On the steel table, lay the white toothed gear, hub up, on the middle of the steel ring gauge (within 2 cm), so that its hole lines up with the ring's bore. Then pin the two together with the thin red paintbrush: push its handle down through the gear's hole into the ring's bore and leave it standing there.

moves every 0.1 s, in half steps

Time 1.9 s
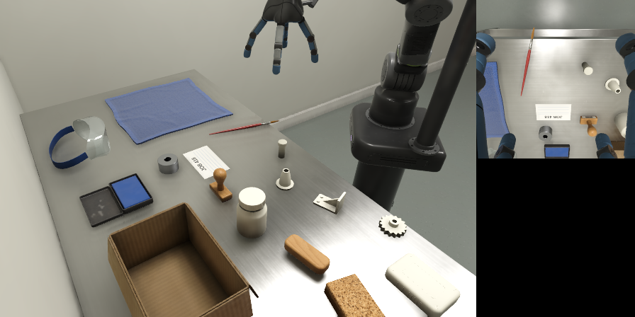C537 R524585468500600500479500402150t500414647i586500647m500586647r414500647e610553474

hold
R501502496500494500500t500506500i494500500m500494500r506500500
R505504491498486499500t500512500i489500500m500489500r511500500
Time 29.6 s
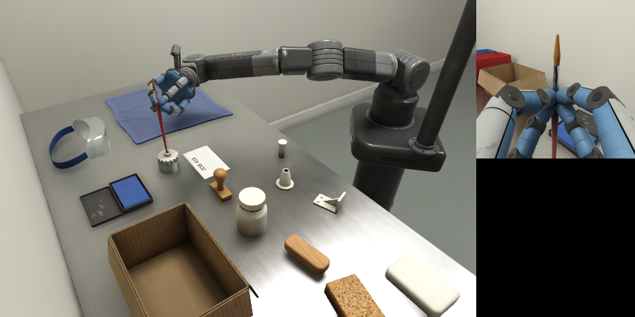C537 R451602435475492404430570513003t500491645i511501645m502510645r490498645e558598487

R502550501
R502538501
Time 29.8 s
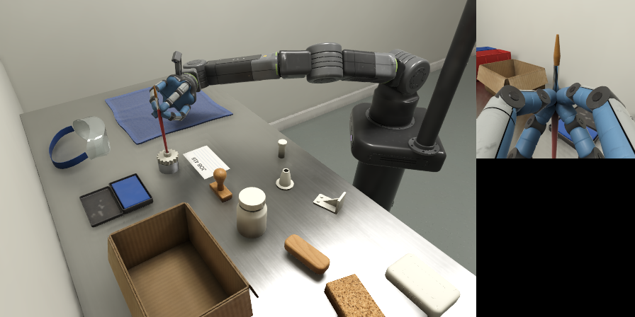C537 R451606435475492404430570513003t500491645i511501645m502510645r490498645e557599486

R500528500
R500516500
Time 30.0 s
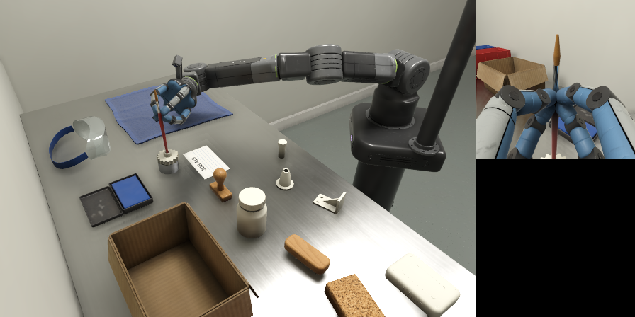C537 R451609435475492404430570513003t500491645i511501645m502510645r490498645e557600486

hold
hold
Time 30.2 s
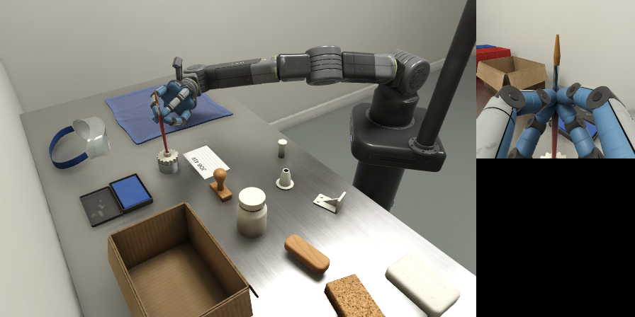C537 R451609435475492404430570513003t500491645i511501645m502510645r490498645e557601486

hold
Rt500503498i493499496m498493496r507502496
Rt500497500i500499499m498500499r500502499
Rt500491501i507499501m498508501r492502501
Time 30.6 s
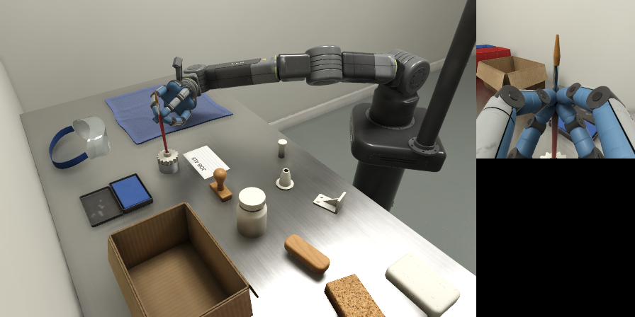C537 R451609435475492404430570513004t500490644i511501645m502510645r489498645e557601486

Rt500489502i510499502m498511502r490502502
Rt500491502m499511502r489502502
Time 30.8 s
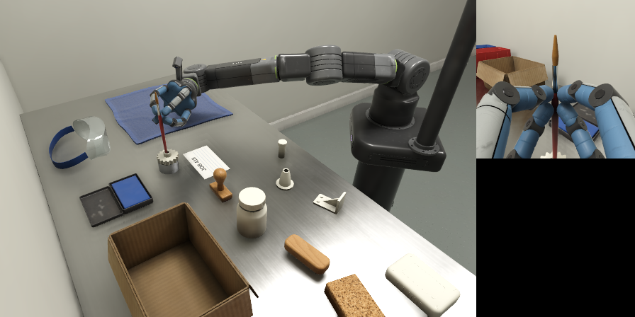C537 R451609435475492404430570513016t500484645i515500645m500515645r484500645e557601486

Rm500506501r494500501
hold
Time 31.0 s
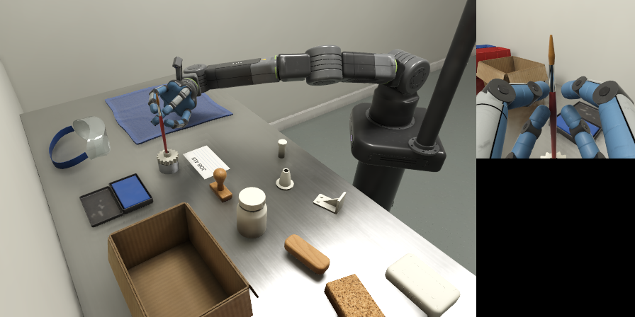C537 R451609435475492404430570513025t500479646i520500647m500521646r479500646e557601486

hold
Rt500494500i506500500m500506500r495500500
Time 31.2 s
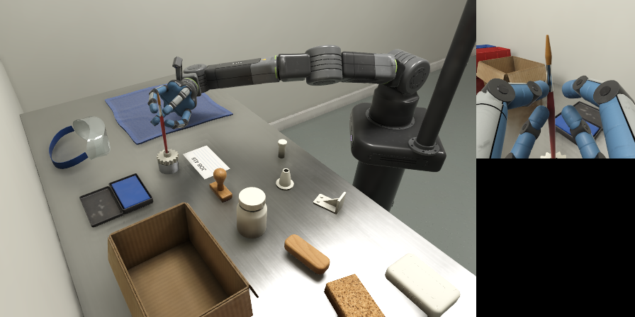C537 R451609435475492404430570513026t500479647i521500647m500521646r479500646e557601486

R501500504t500490500i510500500m500510500r491500500
R502500511
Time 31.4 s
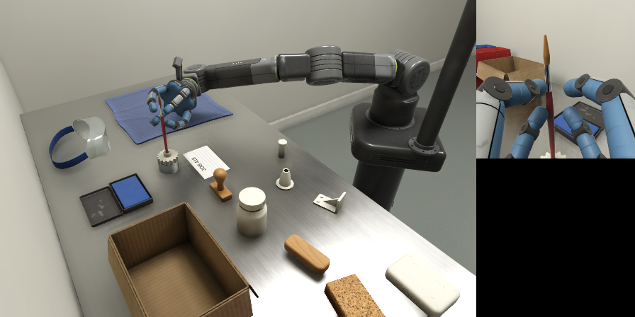C537 R451609435475492404430570513035t500474647i525500647m500525646r475500646e557601486

R506498521
R510492537t500499500
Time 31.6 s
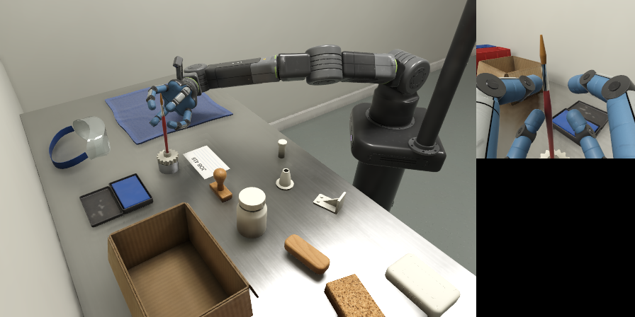C537 R452609436475492404430570513044t500470647i530500647m500530646r471500646e557600486

R515484556e504472508
R517478573e504466514
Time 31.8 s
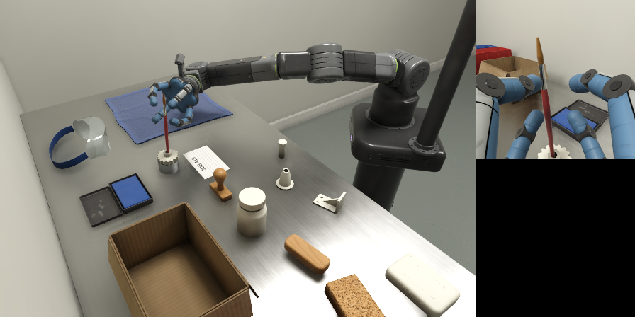C537 R453608440475492404430570513045t500469647i530500647m500531646r470500646e558599486

R520472585
R521472581
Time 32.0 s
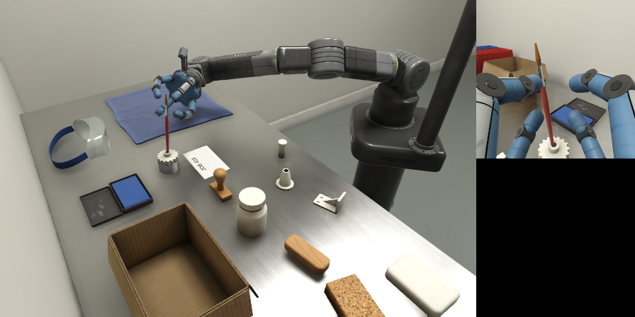C537 R454606446475492404430570513045t500470647i530500647m500531646r470500646e558596487

R517476567
R512484544
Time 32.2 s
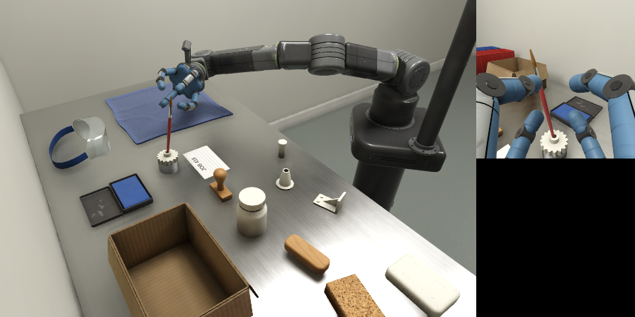C537 R456604453475492404430570513045t500470647i530500647m500531646r470500646e559593488

hold
R501496509
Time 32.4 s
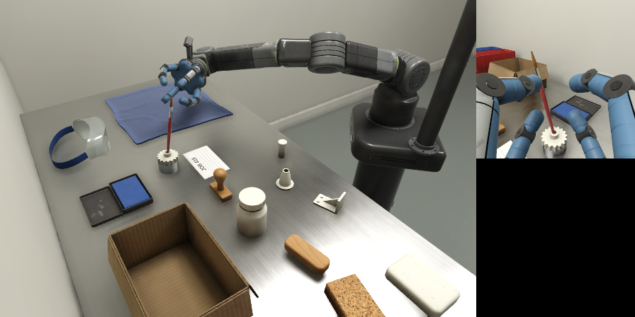C537 R457603455475492404430570513045t500470647i530500647m500531646r470500646e559593489

hold
hold
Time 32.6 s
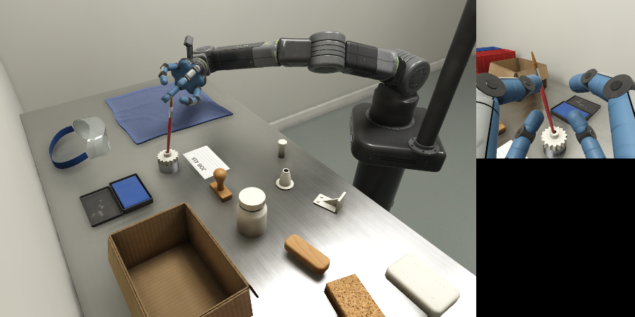C537 R457603456475492404430570513045t500470647i530500647m500531646r470500646e559593489

hold
hold
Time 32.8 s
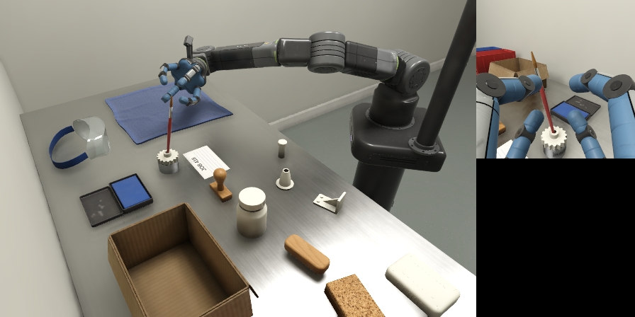C537 R456603456475492404430570513045t500470647i530500647m500531646r470500646e558593489

hold
hold
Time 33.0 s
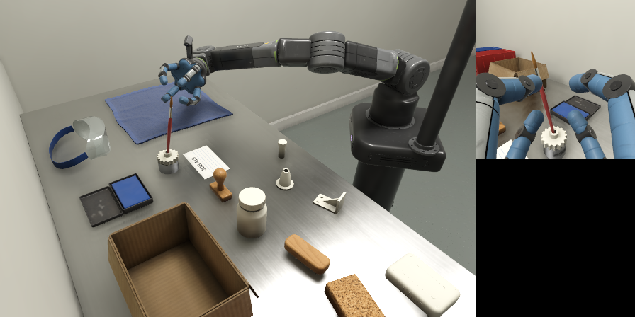C537 R456603456475492404430570513045t500470647i530500647m500531646r470500646e558593489

hold
hold
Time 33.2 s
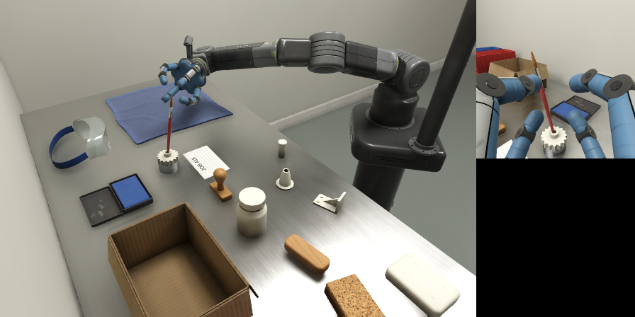C537 R456603456475492404430570513045t500470647i530500647m500531646r470500646e558593489

hold
hold
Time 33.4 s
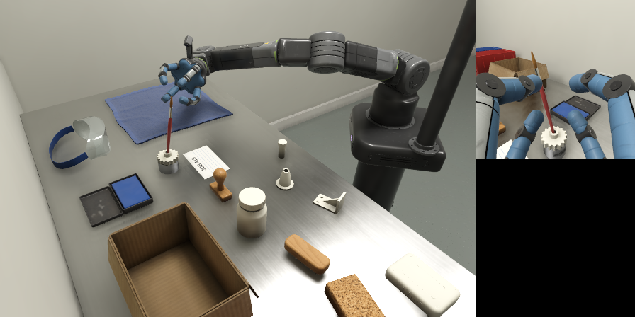C537 R456603455475492404430570513045t500470647i530500647m500531646r470500646e558593489

done
